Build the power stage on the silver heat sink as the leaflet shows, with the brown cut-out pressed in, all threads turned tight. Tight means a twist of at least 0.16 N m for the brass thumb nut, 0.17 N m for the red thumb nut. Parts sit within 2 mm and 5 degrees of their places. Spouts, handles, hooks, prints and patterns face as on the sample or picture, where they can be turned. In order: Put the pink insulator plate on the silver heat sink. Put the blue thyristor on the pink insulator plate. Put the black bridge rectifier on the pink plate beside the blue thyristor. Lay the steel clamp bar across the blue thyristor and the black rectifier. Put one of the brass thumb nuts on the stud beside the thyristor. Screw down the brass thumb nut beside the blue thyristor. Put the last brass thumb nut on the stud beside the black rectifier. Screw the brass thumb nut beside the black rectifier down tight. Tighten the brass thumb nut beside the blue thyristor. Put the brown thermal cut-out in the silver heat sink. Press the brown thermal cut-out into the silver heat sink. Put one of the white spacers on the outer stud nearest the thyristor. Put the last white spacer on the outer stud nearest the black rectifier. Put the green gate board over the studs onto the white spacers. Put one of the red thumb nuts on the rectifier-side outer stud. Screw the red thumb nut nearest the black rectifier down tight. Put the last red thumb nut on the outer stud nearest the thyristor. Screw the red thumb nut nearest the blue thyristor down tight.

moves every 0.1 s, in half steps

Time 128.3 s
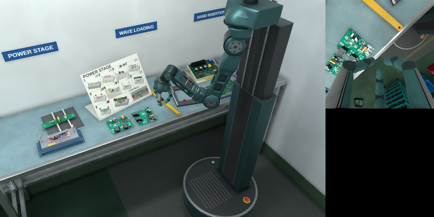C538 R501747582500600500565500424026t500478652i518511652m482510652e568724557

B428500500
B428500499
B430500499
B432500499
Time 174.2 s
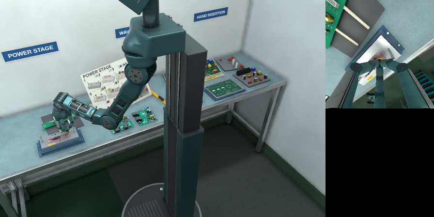C538 R364760540499600499557500418004t500490653i508505652m491505652e437715506

R503514497500620497500
R503514497500622497500i501500500
R503514497498622496500
R501510498498624496500
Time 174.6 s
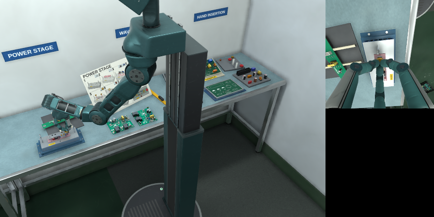C538 R364760540498600499472499404004t500490652i509505652m491505652e425707506

R500504497498624496500
R501498498501570496500
R501496498501476496500
R501494498500408500500
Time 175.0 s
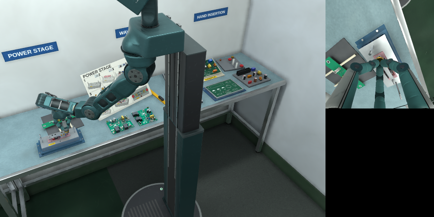C538 R363760539500600499454499411004t500490653i509505652m491505652e418701508

R504494498500384500500
R506496500500380500500
R503500503502380501500
R500504503502382501500
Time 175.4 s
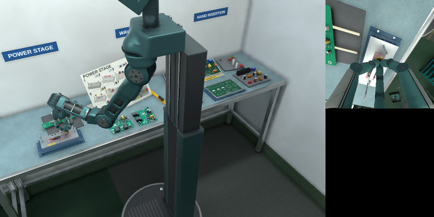C538 R364759539500600499540499409004t500490653i509505652m491505652e432712506

R499506502502380501500
R500506503502408501500
R502502501502454501500
hold
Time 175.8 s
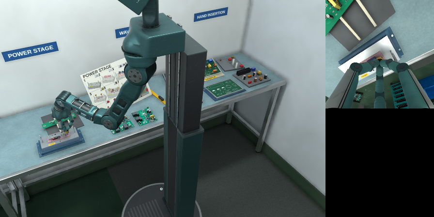C538 R364760539500600500581500442004t500490653i508505652m491505652e439715507

R502502501
hold
Ri501501501
R502502501500508500500
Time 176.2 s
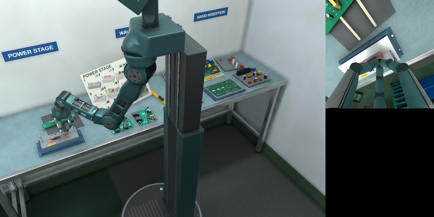C538 R364760540500600500581500441003t500490653i508504652m491505652e439716507

R503508500498550499500i502501501
R504514498498594499500
R504514498498616499500
R504514498500620497500t500499500
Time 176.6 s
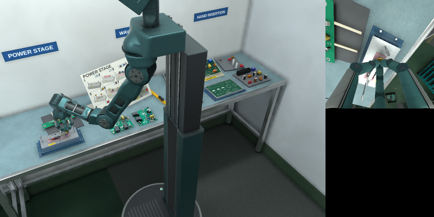C538 R364760540499600499527500404004t500490652i509505652m491505652e433713506

R503514497500622497500
R503512497498622496500
R501506498498622496500
R500500500500606497500
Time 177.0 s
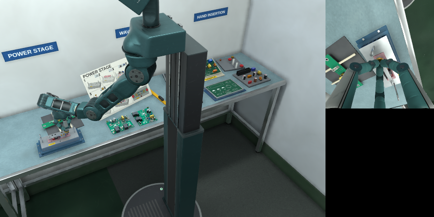C538 R364760540499600499443499418004t500490652i509505652m491505652e420702508

R500496500500522497500t500499501
R498494499498434499500
R503494497500390500500
R504496498502380501500t500501500i499500500
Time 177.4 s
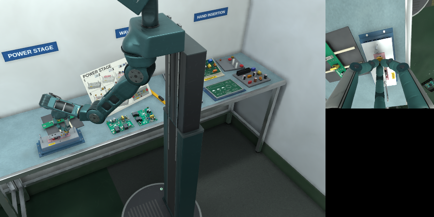C538 R364759539500600499475499403005t500489653i510505653m491505652e423705507

R503498500502380501500
R500500503500380500500
R500506503500380500500
R502508501502398501500
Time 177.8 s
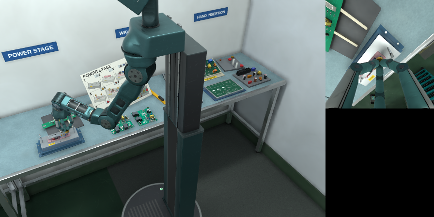C538 R364760540501600499567499426004t500490653i509505653m491505652e436714506

R503510500502480501500
R504514498500568500500
R504514498498612499500t500499500
R503514497498622499500
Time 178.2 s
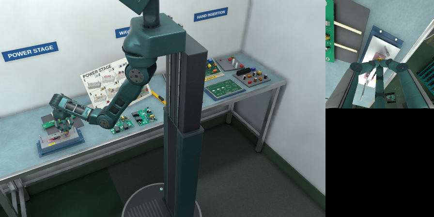C538 R364760540499600499527500404003t500490652i508505652m491505652e434713506

R501514498500624497500i501501500
R501512498500624497500
R500506500498622496500i501501501
R499500502498606496500
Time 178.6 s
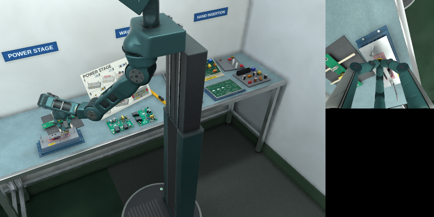C538 R364760540499600499444498417004t500490652i509505652m491505652e420702508

R499496502501524496500t500499501
R500494500501436498500
R504494498500392500500
R506494500502382501500
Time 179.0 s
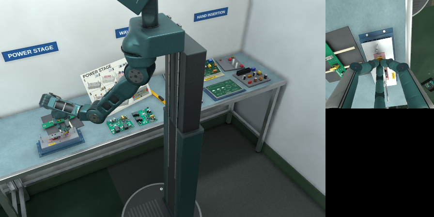C538 R364759539500600499486499401005t500489653i509505653m491505652e423705507

R503498500502380501500
R502502501502380501500
R502506501500380500500
R502508501502398501500
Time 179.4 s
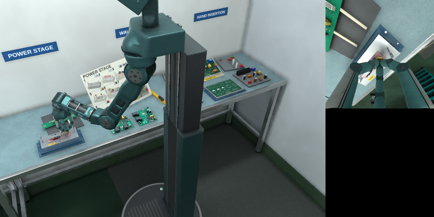C538 R364760539501600499567499426005t500489653i509505653m491505652e436714506

R502510501502480501500
R504514498500568500500
R504514498498612499500
R503514497500622497500
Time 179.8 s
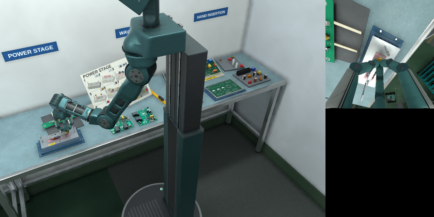C538 R364760540498600499527500404004t500490652i509505652m491505652e434713506

R501514498498622496500
R501512498498624496500
R501508498500624497500
R500502500501608496500
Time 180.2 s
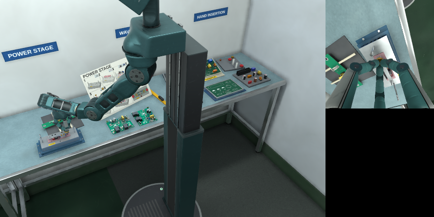C538 R364760540498600499443498418004t500490652i509505652m491505652e420702508

R500496500501534496500
R500494500500454497500
R504494498500414500500
R504496498502406501500
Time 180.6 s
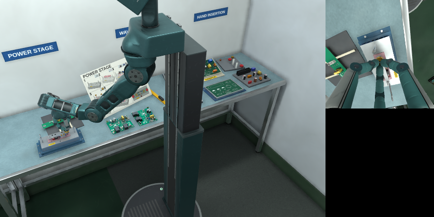C538 R364759539500600499472499404005t500489653i509505653m491505652e422704507

R503498500502406501500
R502500501500406500500
R500504503500404500500
R500508500502416501500
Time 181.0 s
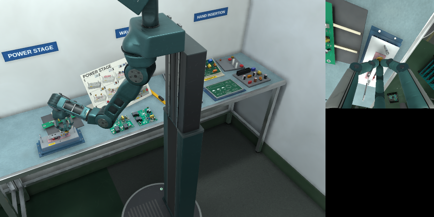C538 R364759539500600499534499406005t500489653i509505653m491505652e432712506

R503512500502484501500
R504514498500556500500
R501514498498590499500
R501512498500598497500t500501500
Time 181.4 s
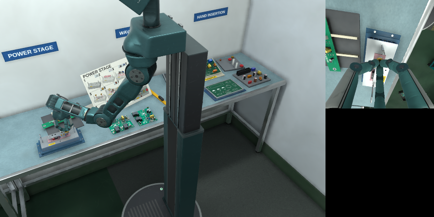C538 R364760539499600499514499401004t500489653i508505652m491505652e430711506

R501512498500598497500
R500512500500598497500m500500501
R500506500500600497500t500501499
R499500502500594497500
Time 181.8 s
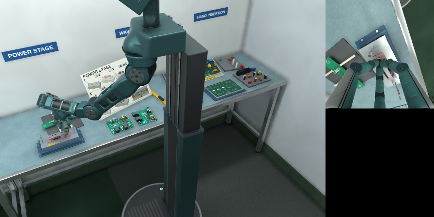C538 R364760539498600499446498416004t500489653i508505652m491505652e419701508

R500496503501560496500i502501501
R502492501500520497500i502501501
R503486500500482500500
R503480500500458500500i499500500
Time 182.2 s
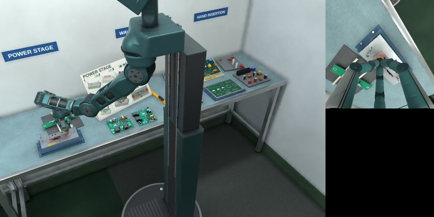C538 R364758540499600499434499425005t500490652i510506653m491505653e416698510

R501478498501448498500
R500482500501448498500
R500484500500448500500
R500484500500450500500
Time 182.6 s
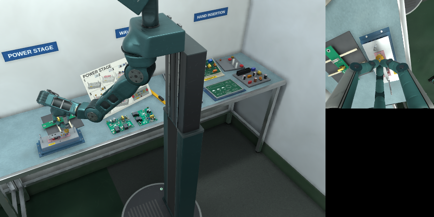C538 R364754540500600499468499405004t500490652i509505653m491505653e421703507

R502488501500468500500
hold
hold
hold
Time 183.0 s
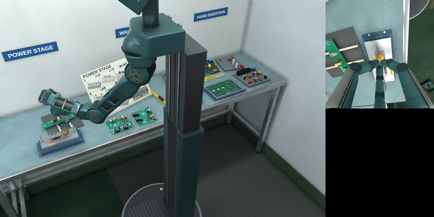C538 R364753540500600499477499403004t500490652i509505653m491505653e423705507

hold
hold
R501490498t500494501i505503500m495503500
R501478498t500489501i510506500m490506500
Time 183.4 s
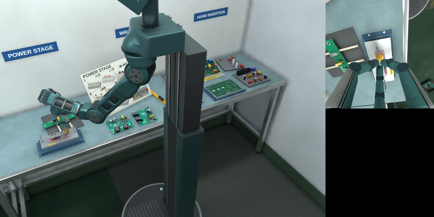C538 R364752540500600499477499403009t500486653i511506652m489506653e423705507

R498474499t500487500i512507500m488507500
R498476499
hold
R500496500
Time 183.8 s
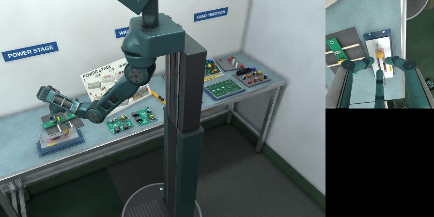C538 R364748540500600499477499403033t500476652i521512653m478512653e422705507

hold
hold
B499500500
B495500500
B490500500
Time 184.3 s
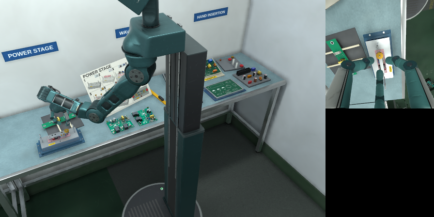C538 R365748540500600499477500403033t500476652i521512653m478513653e423705507

R502498501 B484500500
B479500500
B473500500
B468500500
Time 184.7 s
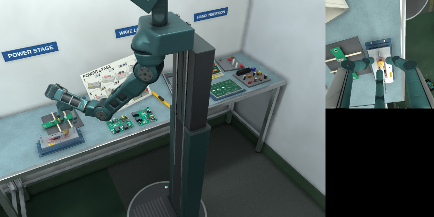C538 R374748544500600499477499403033t500476652i521512653m478513653e431704511

B464500500
B459500500
B454500500
B450500500
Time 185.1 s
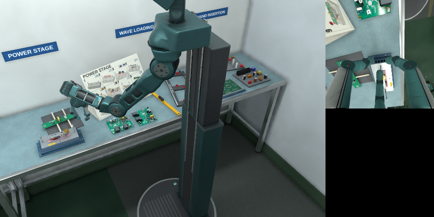C538 R391748551500600499477499403033t500476652i521512653m478513653e447704517

B447500500
B443500500
B439500500
B436500500
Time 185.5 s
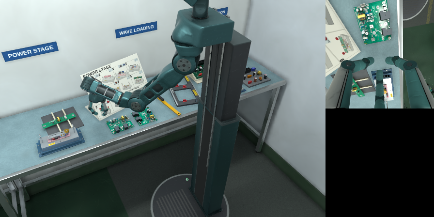C538 R414748561500600499477499403033t500476652i521512653m478513653e470704527

B434500500
B431500500
B429500500
B428500500
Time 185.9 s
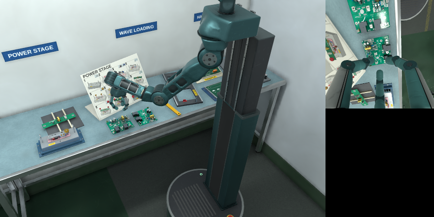C538 R442748572500600499477499403033t500476652i521512653m478513653e497704538

B427500500
B425500500
B425500500
B425500500
